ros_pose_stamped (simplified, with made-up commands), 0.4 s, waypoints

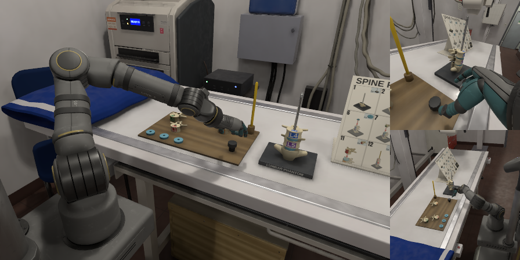R 489 -201 102, 59 10 -80, 17 -99 1, 43, tips 13 1 104, 13 78 106, 6 37 62. Base. Camera -239 -436 515, 78 41 -47, 47 -88 1
pose: {position: {x: 0.4886, y: -0.2015, z: 0.1018}, orientation: {x: -0.946, y: -0.081, z: -0.312, w: 0.024}}
gripper: {position: 0.0435}
thumb: {thumb_x: 0.0130, thumb_y: 0.0012, thumb_z: 0.1043}
index: {index_x: 0.0130, index_y: 0.0778, index_z: 0.1056}
middle: {middle_x: 0.0056, middle_y: 0.0366, middle_z: 0.0620}
base: {forward: 0.0000, left: 0.0000, turn_left: 0.000}

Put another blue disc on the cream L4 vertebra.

pose: {position: {x: 0.4784, y: -0.0439, z: 0.0715}, orientation: {x: -0.946, y: -0.129, z: -0.294, w: 0.039}}
gripper: {position: 0.0439}
thumb: {thumb_x: 0.0121, thumb_y: 0.0007, thumb_z: 0.1043}
index: {index_x: 0.0131, index_y: 0.0779, index_z: 0.1055}
middle: {middle_x: 0.0056, middle_y: 0.0366, middle_z: 0.0621}
base: {forward: -0.0002, left: 0.0000, turn_left: 0.000}
